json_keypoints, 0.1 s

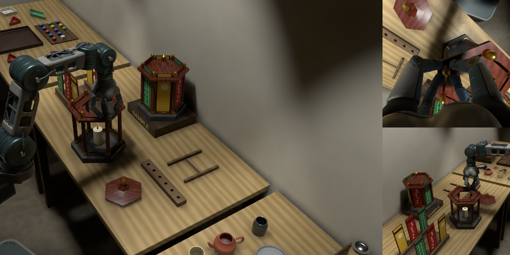R 537 -204 250, 0 0 -100, 48 88 0, 27, tips 0 -23 157, 23 0 157, 0 23 157, -23 0 157. Base. Camera -484 -1217 1269, 69 41 -60, 56 -82 8
{"arm": {"points": [537.5, -203.7, 369.9, 526.1, -224.8, 249.9, 548.7, -183.5, 249.8], "thumb": [0.0, -23.0, 157.2], "index": [22.9, 0.0, 157.5], "middle": [0.0, 23.1, 157.2], "ring": [-23.0, 0.0, 157.2]}, "base": [0.0, 0.0, 0.000]}

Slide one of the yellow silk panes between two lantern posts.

{"arm": {"points": [537.6, -203.8, 381.8, 526.2, -224.9, 261.8, 548.8, -183.5, 261.7], "thumb": [0.0, -22.4, 157.3], "index": [22.4, 0.0, 157.7], "middle": [0.0, 22.6, 157.6], "ring": [-22.6, 0.0, 157.3]}}
